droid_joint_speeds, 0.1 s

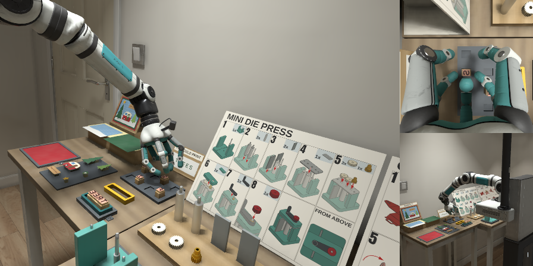R joints -1 78 50 -39 59 -103, 760 -127 61, 0 -54 -84, -59 68 -44, 48, tips 0 -49 146, 47 -15 147, 15 21 147, 12 -17 93, -25 -8 147. Torso joints 788. Base. Camera 249 -661 425, 74 60 -30, 65 -75 11

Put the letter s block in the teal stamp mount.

[0.00, 0.13, -0.09, -0.03, -0.05, 0.00, 0.70, 0.000, 0.000, 0.000, 0.000, 0.000, 0.000, 0.000, 0.000, 0.000, 0.000, 0.000, 0.000, 0.000, 0.000, 0.000, 0.001, 0.000, 0.000, 0.00]
